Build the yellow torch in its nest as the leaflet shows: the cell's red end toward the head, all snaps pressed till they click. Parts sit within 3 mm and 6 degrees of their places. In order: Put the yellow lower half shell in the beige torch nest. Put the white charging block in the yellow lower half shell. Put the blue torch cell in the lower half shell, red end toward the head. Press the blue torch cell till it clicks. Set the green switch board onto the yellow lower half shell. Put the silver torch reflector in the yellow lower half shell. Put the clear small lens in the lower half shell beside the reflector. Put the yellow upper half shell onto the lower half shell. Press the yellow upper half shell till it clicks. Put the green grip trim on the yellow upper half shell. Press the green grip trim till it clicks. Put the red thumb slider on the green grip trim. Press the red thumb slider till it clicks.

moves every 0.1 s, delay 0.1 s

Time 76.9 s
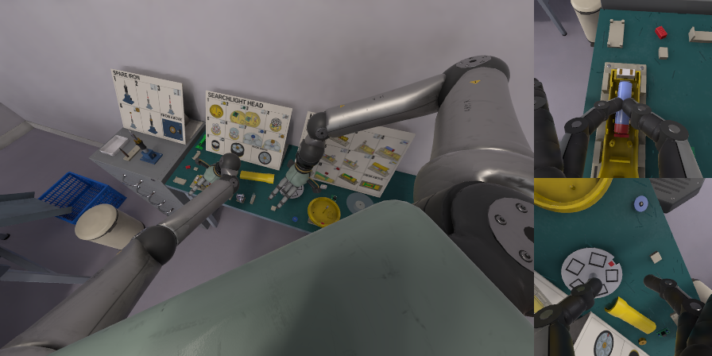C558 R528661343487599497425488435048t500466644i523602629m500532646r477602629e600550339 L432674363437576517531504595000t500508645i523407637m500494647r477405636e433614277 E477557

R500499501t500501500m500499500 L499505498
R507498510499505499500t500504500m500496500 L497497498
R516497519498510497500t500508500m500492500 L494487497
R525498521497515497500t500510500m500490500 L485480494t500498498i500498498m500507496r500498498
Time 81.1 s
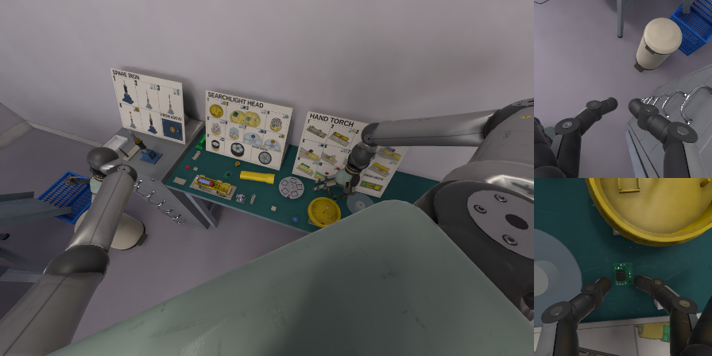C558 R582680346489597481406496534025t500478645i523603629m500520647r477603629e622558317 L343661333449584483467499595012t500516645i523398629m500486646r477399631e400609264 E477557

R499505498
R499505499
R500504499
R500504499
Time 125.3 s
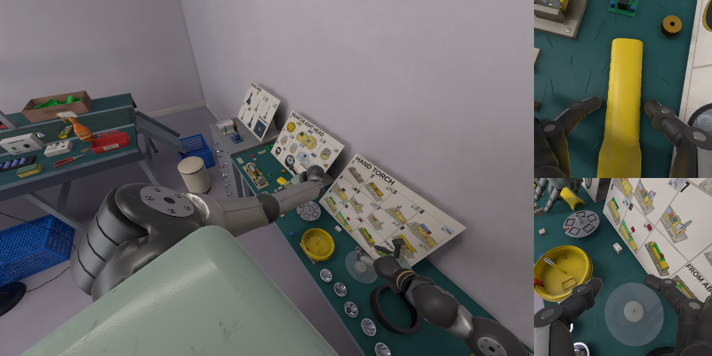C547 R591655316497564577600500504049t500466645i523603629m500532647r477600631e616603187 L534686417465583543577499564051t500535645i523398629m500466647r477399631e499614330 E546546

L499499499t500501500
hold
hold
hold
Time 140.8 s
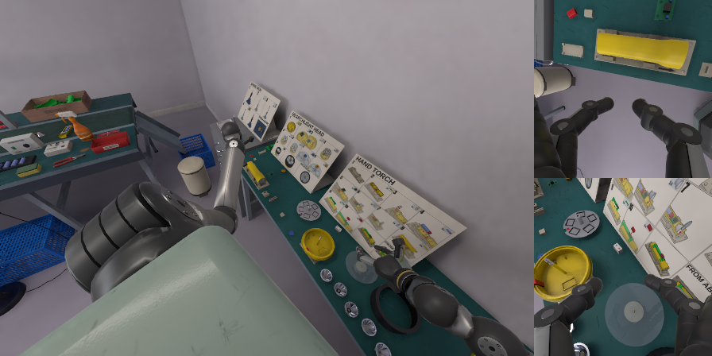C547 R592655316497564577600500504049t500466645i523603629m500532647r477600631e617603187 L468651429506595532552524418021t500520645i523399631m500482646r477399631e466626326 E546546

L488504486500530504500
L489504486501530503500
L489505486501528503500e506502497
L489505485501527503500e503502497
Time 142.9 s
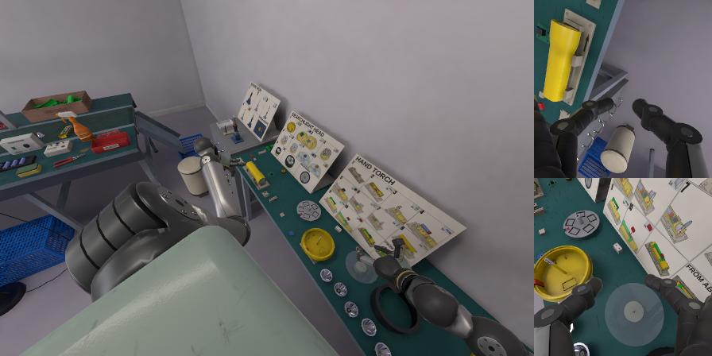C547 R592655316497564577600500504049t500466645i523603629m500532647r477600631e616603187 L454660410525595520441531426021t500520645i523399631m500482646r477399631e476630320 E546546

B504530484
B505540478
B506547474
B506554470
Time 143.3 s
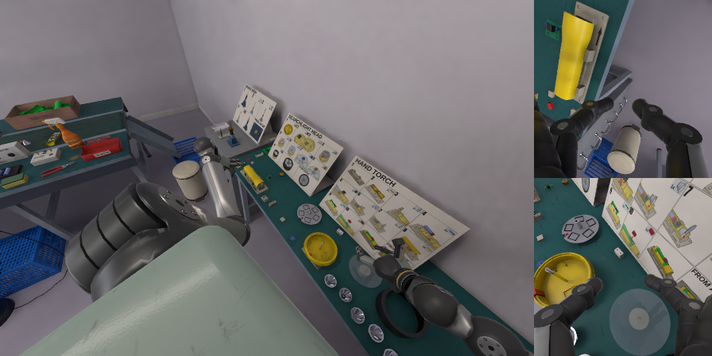C546 R591655316497564577600500504049t500466645i523603629m500532647r477600631e616603188 L454660410525595520441531426021t500520645i523399631m500482646r477399631e475630320 E546546

B507559467
B508563464
B509566462
B509567462
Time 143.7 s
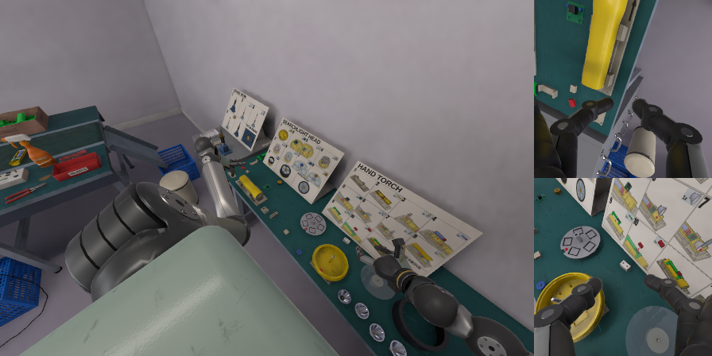C546 R592655316497564577600500504049t500466645i523603629m500532647r477600631e617603188 L454660410525595520441531426021t500520645i523399631m500482646r477399631e476630320 E546546

B509566463
B508564464
B508560467
B507554470
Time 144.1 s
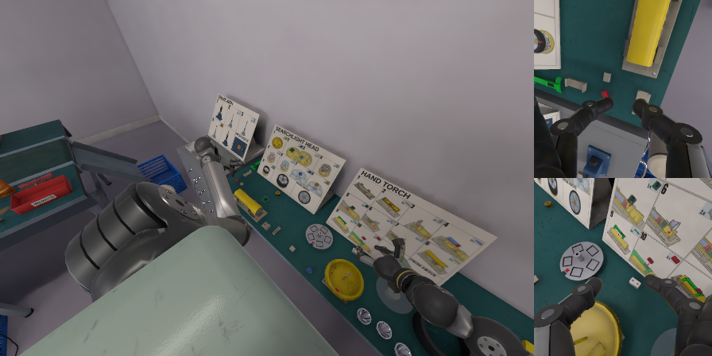C547 R592655316497564576600500504049t500466645i523603629m500532647r477600631e617603187 L454661410525595520441531426021t500520645i523399631m500482646r477399631e476630319 E546546

B506547473
B504538478
B503530483
B502521489
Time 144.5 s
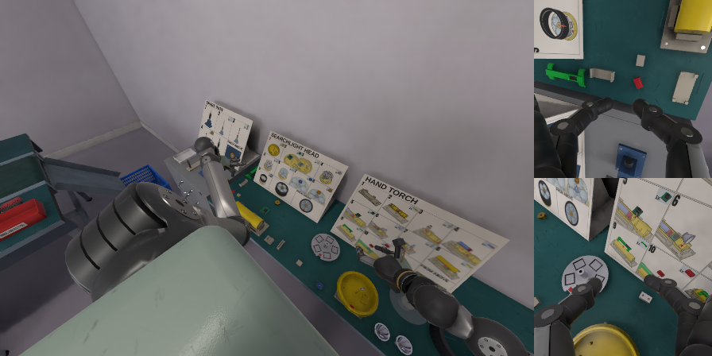C547 R592655315497564576600500504049t500466645i523603629m500532647r477600631e617603186 L455661409525595519441531426021t500520645i523399631m500482646r477399631e477630318 E546546

B501511494
hold
hold
hold
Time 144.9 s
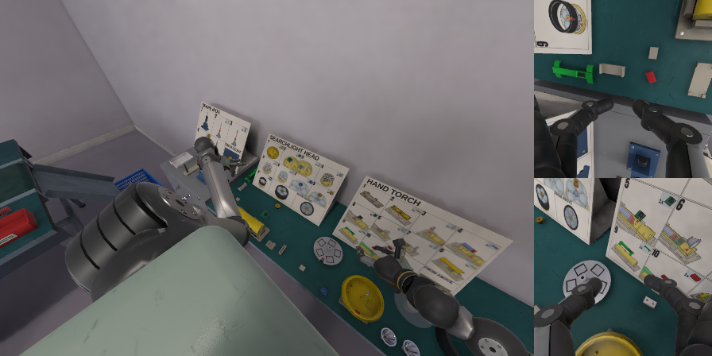C547 R592655315497564576600500504049t500466645i523603629m500532647r477600631e617603186 L455661409525595520441531426021t500520645i523399631m500482646r477399631e477630318 E546546

hold
hold
hold
hold
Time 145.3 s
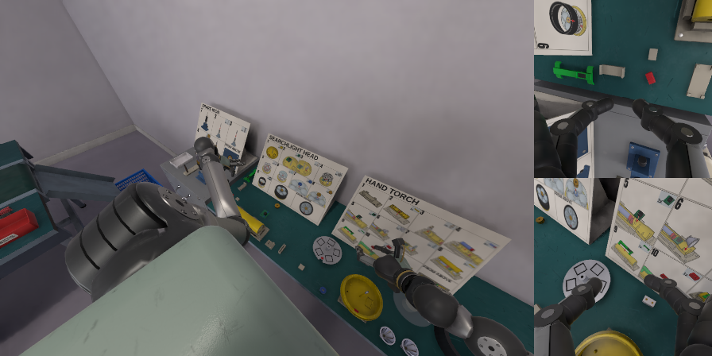C547 R592655316497564577600500504049t500466645i523603629m500532647r477600631e617603187 L454661410525595520441531426021t500520645i523399631m500482646r477399631e476630319 E546546

hold
hold
hold
hold
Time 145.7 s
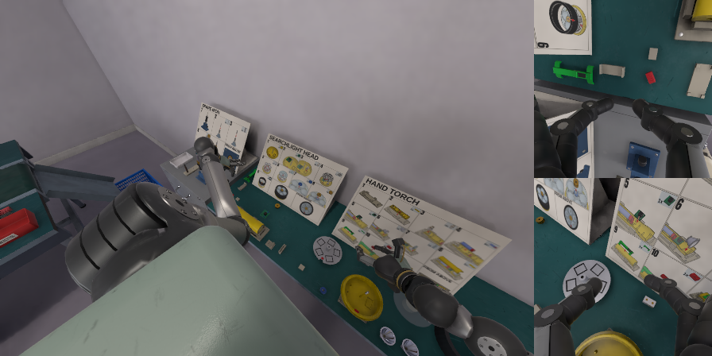C547 R592655316497564577600500504049t500466645i523603629m500532647r477600631e617603187 L454660410525595520441531426021t500520645i523399631m500482646r477399631e476630319 E546546

L506505508
L513510518501500499500
L517513524502500499500
L519515526502500499500
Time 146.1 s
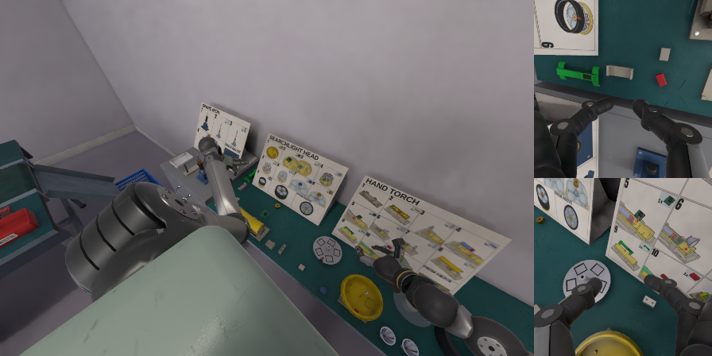C547 R592655316497564577600500504049t500466645i523603629m500532647r477600631e617603187 L458664415526594520441532426021t500520645i523399631m500482646r477399631e476629321 E546546

L519517526502500499500
L518518525503500498500
L517517522
L515516519
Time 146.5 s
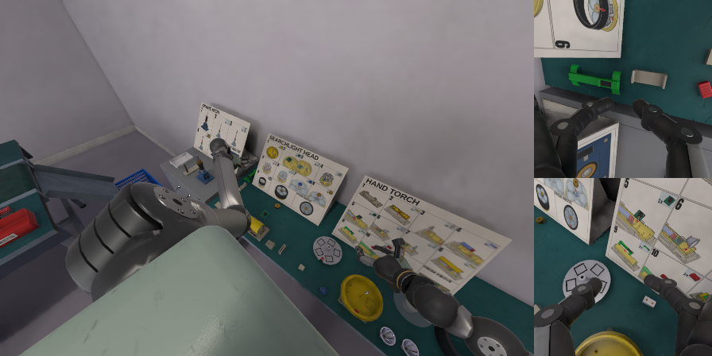C547 R592655316497564577600500504049t500466645i523603629m500532647r477600631e617603187 L466672427528593523442535427021t500520645i523399631m500482646r477399631e476625327 E546546

L512514514
L508511509
L504505504
hold
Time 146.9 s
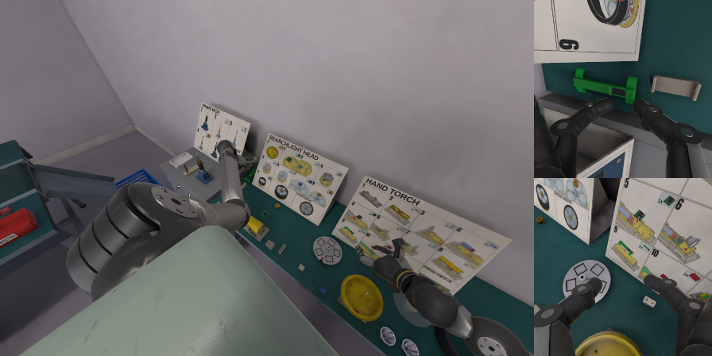C547 R592655316497564577600500504049t500466645i523603629m500532647r477600631e617603187 L471678433528593523441535427021t500520645i523399631m500482646r477399631e475622331 E546546

hold
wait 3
L500501499
L500503499
L499504499
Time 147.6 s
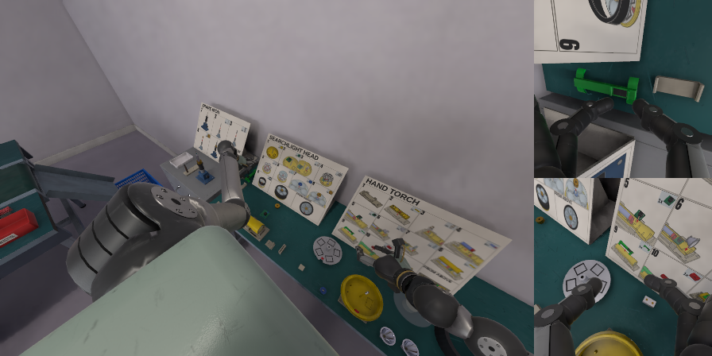C547 R592655316497564577600500504049t500466645i523603629m500532647r477600631e617603187 L471678433528593523442536427021t500520645i523399631m500482646r477399631e475622331 E546546

L499504499
L500504499
L500504499
L500504498
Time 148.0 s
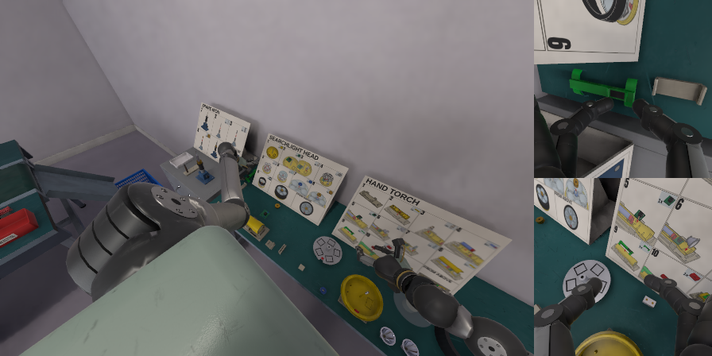C547 R592655316497564577600500504049t500466645i523603629m500532647r477600631e617603187 L471680433528593523442536427021t500520645i523399631m500482646r477399631e475622331 E546546

L500504498
L500505499
L500505499
L500504499
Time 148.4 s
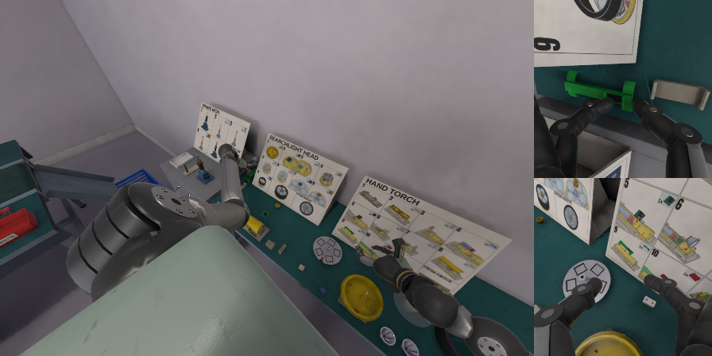C547 R592655316497564577600500504049t500466645i523603629m500532647r477600631e617603187 L471683433528593523442536427021t500520645i523399631m500482646r477399631e475622331 E546546

L500504499
L499504499501500500500
L500498499500500500500
L500498499
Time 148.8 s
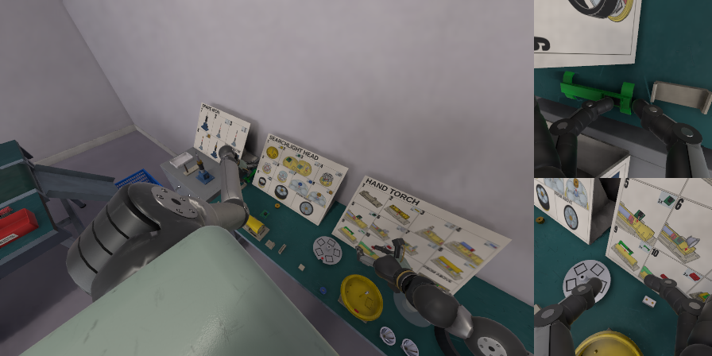C547 R592655316497564577600500504049t500466645i523603629m500532647r477600631e617603187 L471685433528593524441536427021t500520645i523399631m500481646r477399631e475622332 E546546

hold
L499499499
hold
hold
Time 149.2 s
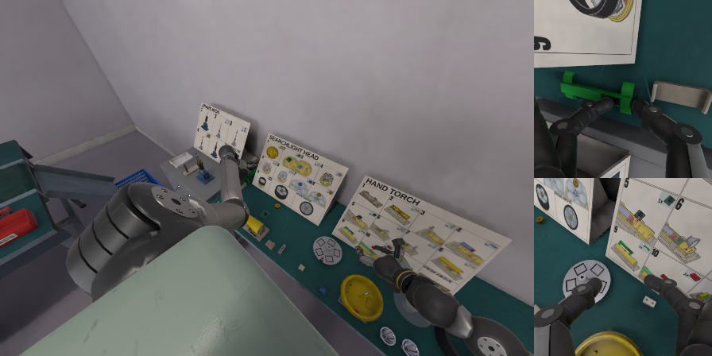C547 R592655316497564577600500504049t500466645i523603629m500532647r477600631e617603187 L471684433528593523441536427021t500520645i523399631m500481647r477399631e475622331 E546546

L500499499501500500500
Lt500498500i500498498m500502500r500498498
Lt500495500m500505500
hold
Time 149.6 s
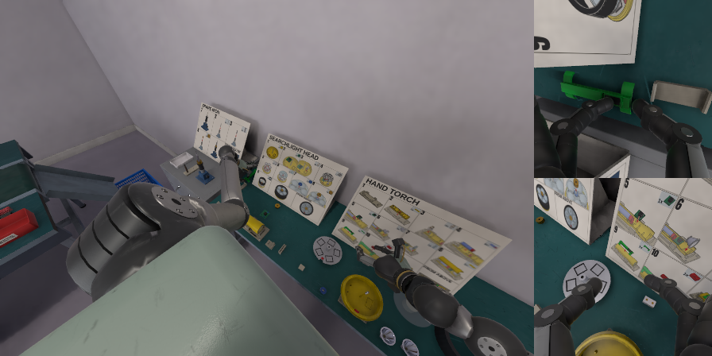C547 R592655316497564577600500504049t500466645i523603629m500532647r477600631e617603187 L471684433528593524441536427020t500519645i523399631m500481647r477400631e475622331 E546546

Lt500495500i500498498m500506500
Lt500499500m500506500
Lm500507499
Lm500508499
Lm500509499
hold
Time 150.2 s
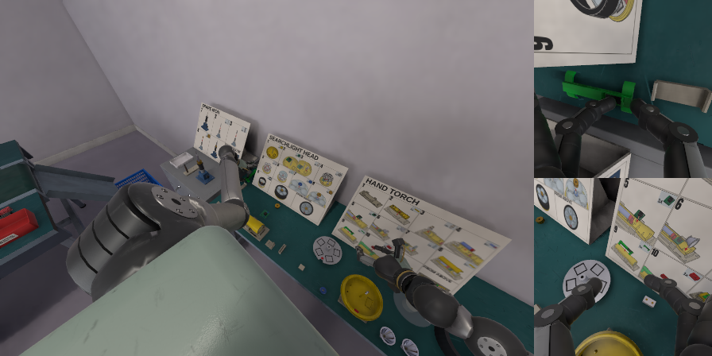C547 R592655316497564577600500504049t500466645i523603629m500532647r477600631e617603187 L471684433528593524441537428015t500517645i523400631m500484648r477400632e475622331 E546546

Lt500500499m500509498
L500501498m500511498
hold
Lt500496499i500498498m500509496r500498498
Lt500493498i500501501m500512494r500501501
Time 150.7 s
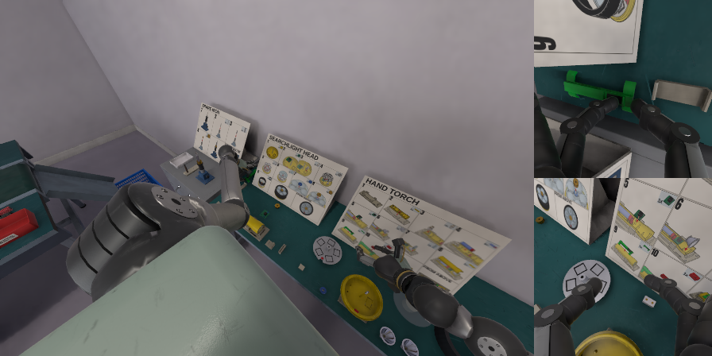C547 R592655316497564577600500504049t500466645i523603629m500532647r477600631e616603187 L471684433528593525442537428012t500518645i523400632m500488649r477400632e475622331 E546546

Li500504503r500504503
Li500505504r500505504
Li500505504r500505504
L500499499i500506504r500506504
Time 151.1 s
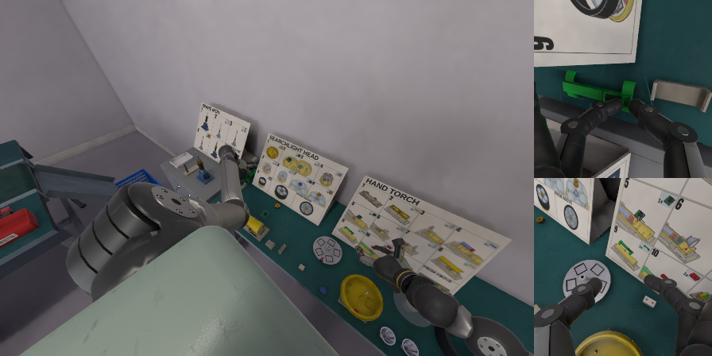C547 R592655316497564577600500504049t500466645i523603629m500532647r477600631e617603187 L471684433528593524441536428004t500515644i523404635m500493645r477405635e475622331 E546546

L500496499r500504503
L500492499
L500489499i500504503r500503502
L500490499t500498499i500505503m500503499r500501500
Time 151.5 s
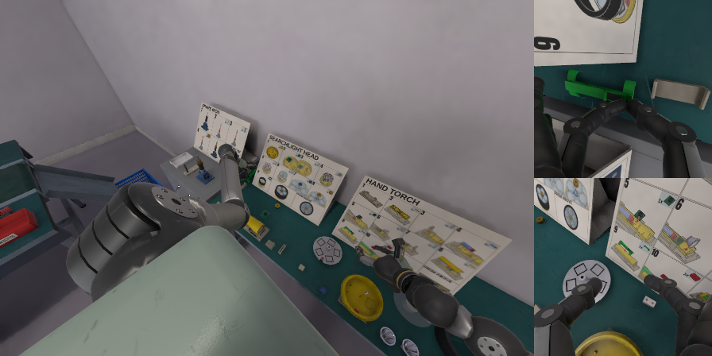C547 R592655316497564577600500504049t500466645i523603629m500532647r477600631e617603187 L471682433528593524441536427000t500513643i523410639m500497644r477409638e475622331 E546546

Li500504502
Lt500500502i500485489m500498503r500486489
Lt500498502m500499503
Lr500490492
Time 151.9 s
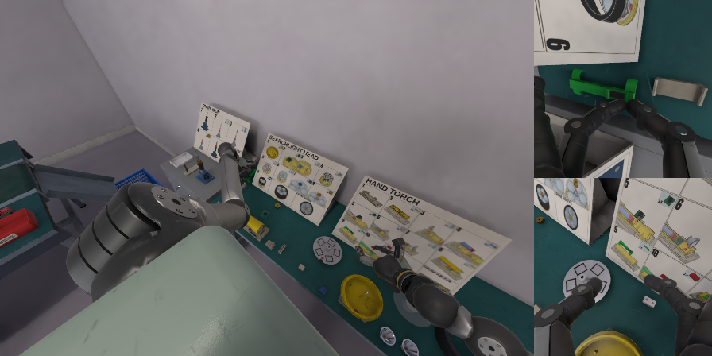C547 R592655316497564577600500504049t500466645i523603629m500532647r477600631e617603187 L471680433528593524441536427000t500513644i523405636m500496646r477404634e475622331 E546546

L500499498502500499500t500501500m500493500
L499500497507500495500t500505500m500489500
L498502496510499494500
L499501497506499496500t500504500m500494500
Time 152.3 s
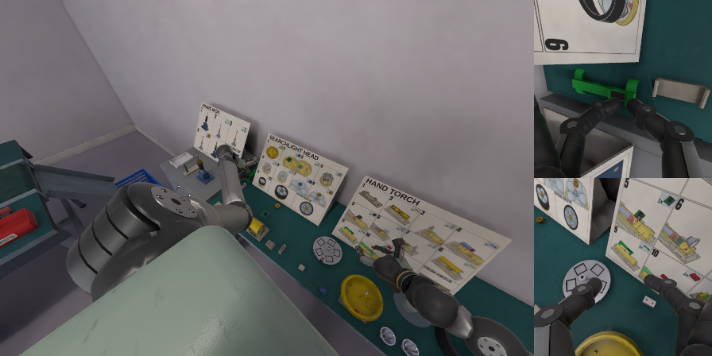C547 R592655316497564577600500504049t500466645i523603629m500532647r477600631e617603187 L470681433532590530444543430008t500514645i523399631m500489647r477398629e477623329 E546546

hold
hold
hold
hold
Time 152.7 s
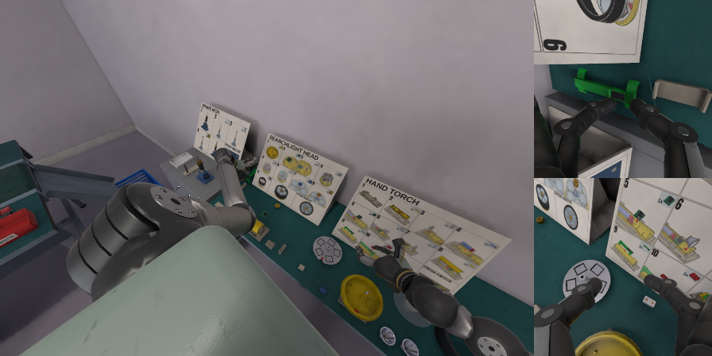C547 R592655316497564577600500504049t500466645i523603629m500532647r477600631e617603187 L470681432534588533445547431014t500517645i523399631m500485647r477397629e480624328 E546546

hold
L499499498
L499501498
L499503499
L499503499
L499503499501500500500
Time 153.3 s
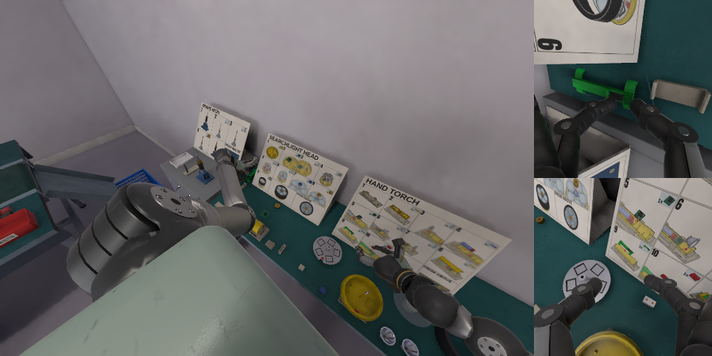C547 R592655316497564577600500504049t500466645i523603629m500532647r477600631e617603187 L470682432534588533445547431014t500517645i523399631m500485647r477397629e480624328 E546546

L500503498
L500504498
L500503499
L500503499
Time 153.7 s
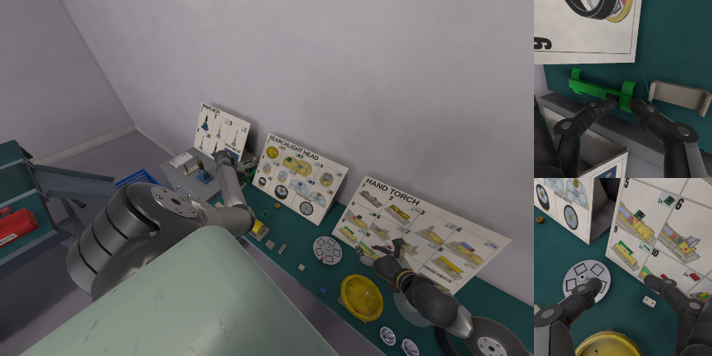C547 R592655316497564577600500504049t500466645i523603629m500532647r477600631e617603187 L470684432534588533445547431014t500517645i523399631m500485647r477397629e479624327 E546546

L500503499
L500499499
hold
hold
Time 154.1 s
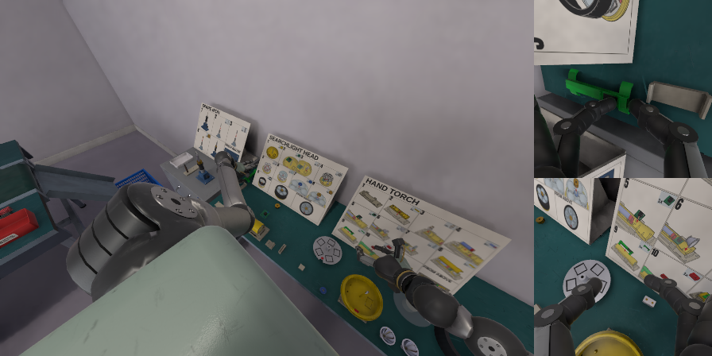C547 R592655316497564577600500504049t500466645i523603629m500532647r477600631e617603187 L470685432533588533445547431014t500516645i523399631m500485647r477397629e479624328 E546546

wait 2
Lt500501500
hold
Lt500497500m500504500
Lt500496500m500505500
Lt500496500m500505500
Lt500498500m500506499
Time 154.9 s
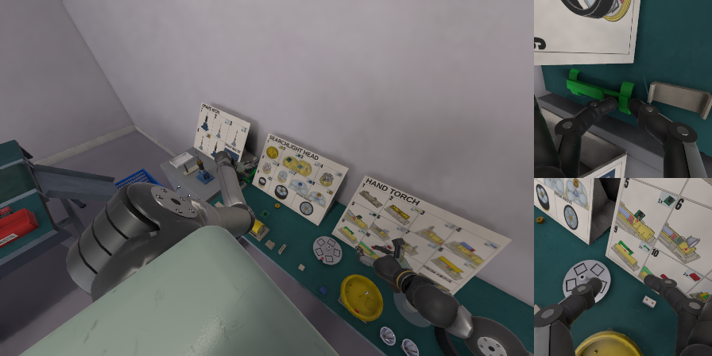C547 R592655316497564577600500504049t500466645i523603629m500532647r477600631e617603187 L470685432533588533445547431011t500515645i523399631m500486647r477397629e479624328 E546546

Lt500501500m500507499
hold
Lm500507499
Lm500508499
Lt500498499m500505498
Lt500494498i500500499m500510495r500503503
Lt500493498i500504503m500511495r500506505
Li500506505r500506505
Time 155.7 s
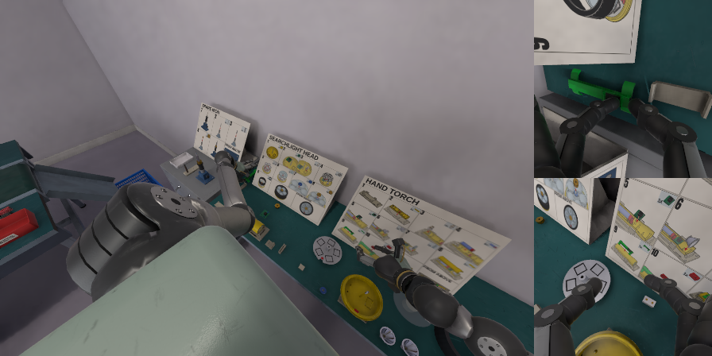C547 R592655316497564577600500504049t500466645i523603629m500532647r477600631e617603187 L470684433534588534445547431008t500515645i523400631m500489648r477398629e479624328 E546546

Lt500495498i500504503r500506505
Li500502502r500506505
Lr500506505
Lr500504503
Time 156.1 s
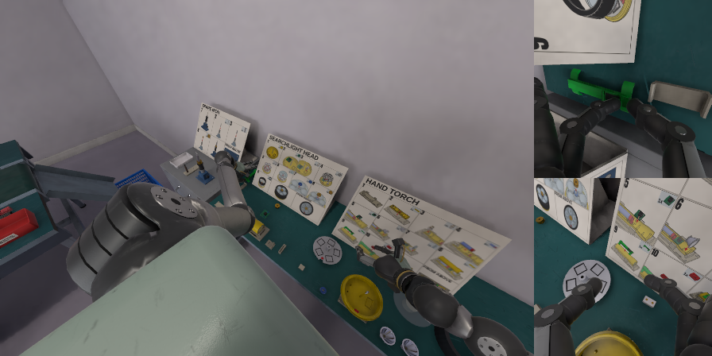C547 R592655316497564577600500504049t500466645i523603629m500532647r477600631e617603187 L470684432534588534445547431006t500513645i523408638m500490647r477405636e479624328 E546546

hold
Li500501501
hold
L501501499
L503501500
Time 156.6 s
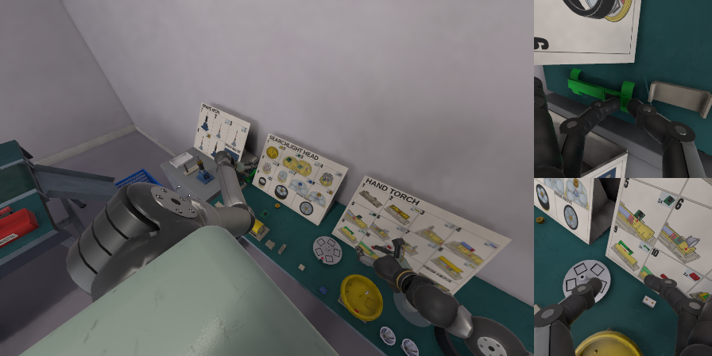C547 R592655316497564577600500504049t500466645i523603629m500532647r477600631e617603187 L470684432534588534445547431005t500513645i523408638m500490647r477409638e479624328 E546546

L505501500i500499499m500508497r500499499
L507501499
L507501499
L507501498i500497498r500501501
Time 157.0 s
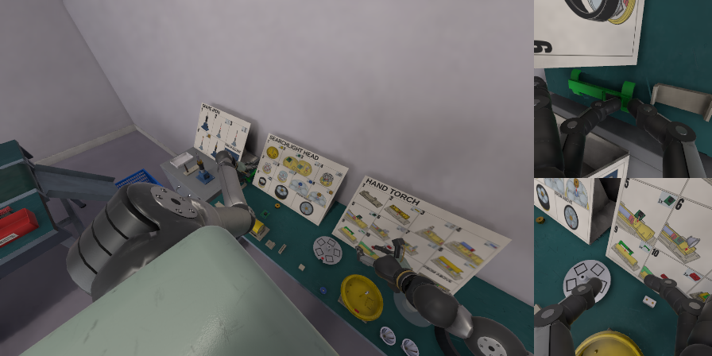C547 R592655316497564577600500504049t500466645i523603629m500532647r477600631e617603187 L472684433533588534445547431005t500514645i523410640m500491647r477409638e480624328 E546546

L506501497
L506501496
L506501495m500507498r500498499
L506501495
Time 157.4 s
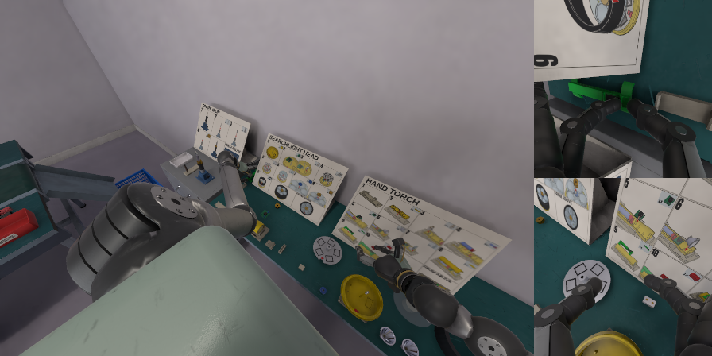C547 R592655316497564577600500504049t500466645i523603629m500532647r477600631e617603187 L474684432533588534445547431005t500514645i523408638m500491647r477409639e481624327 E546546

L505501495
L505501495
L505501495
L506501494t500497499i500499499m500507497
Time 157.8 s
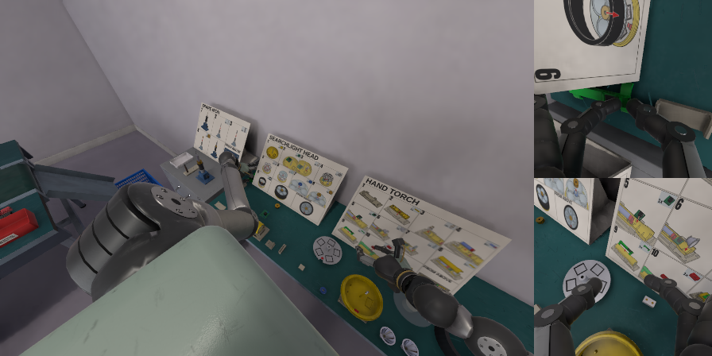C547 R592655316497564577600500504049t500466645i523603629m500532647r477600631e617603187 L475684431533588534445547431004t500513644i523408638m500491647r477408638e482625325 E546546

L506501494
L506501494
L506501495
L506501495
